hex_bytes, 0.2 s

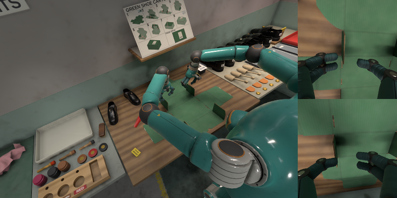R 193 711 827, -14 99 4, -86 -10 -51, 37, tips 0 -28 130, 12 25 131, -12 27 131. L 20 711 727, 4 99 15, 87 -11 48, 38, tips 0 28 130, 12 -27 130, -12 -27 131. Base. Camera 824, -10 70 71, 99 14 0

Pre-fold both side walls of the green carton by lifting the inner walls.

96A69B7738128057FEB2B80080080080080080080080080069368E7788047F8800B27800800800800800800800800800800800800
